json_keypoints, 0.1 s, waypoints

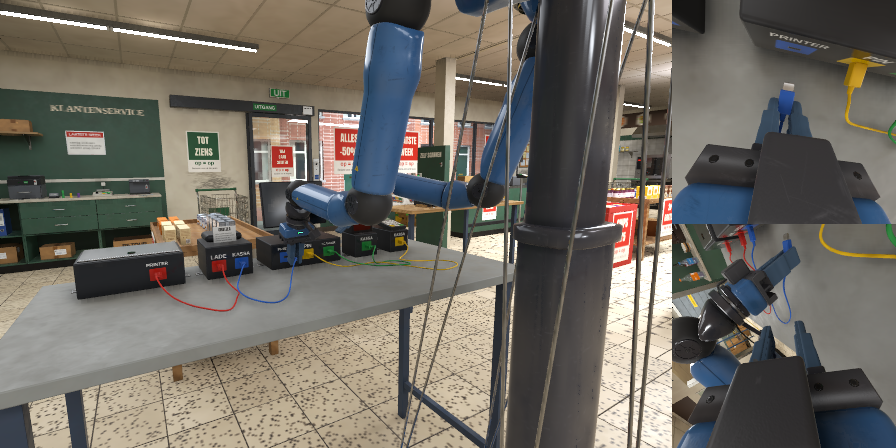R 487 118 155, -1 82 -57, 1 -57 -82, 28. L 556 233 48, 34 -4 -94, 1 -100 5, 16. Base. Camera -466 648 320, 87 -48 -15, -48 -87 -1
{"right": {"points": [487.8, 19.9, 223.9, 486.9, 131.8, 174.5, 487.1, 104.3, 135.4]}, "left": {"points": [515.7, 238.3, 161.0, 556.1, 215.1, 49.0, 555.8, 251.0, 47.2]}, "base": [0.0, 0.0, 0.000]}

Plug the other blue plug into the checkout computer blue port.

{"right": {"points": [487.0, 20.0, 223.7, 487.2, 131.7, 173.7, 487.1, 104.0, 134.7]}, "left": {"points": [539.9, 233.8, 155.3, 580.9, 223.4, 42.6, 580.9, 243.4, 42.6]}, "base": [0.6, 0.0, -0.001]}
